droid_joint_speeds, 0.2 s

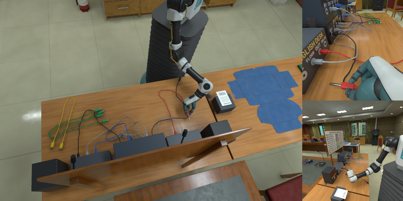R joints 14 11 69 -40 -90 152, 423 -480 53, 40 -47 -79, -76 -65 0, 1, tips 15 36 124, 16 58 125, 6 45 62, -10 43 56, -22 42 50. Torso joints 433. Base. Camera 455 -1094 1231, -22 40 -89, 79 61 8

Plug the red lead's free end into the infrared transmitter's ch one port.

[-0.24, 0.31, 0.80, 0.29, -0.23, -0.53, 1.00, 0.001, 0.008, -0.005, 0.002, -0.007, -0.003, 0.000, 0.000, 0.000, 0.000, 0.000, 0.000, 0.000, 0.000, 0.000, 0.000, 0.000, 0.000, 0.00]
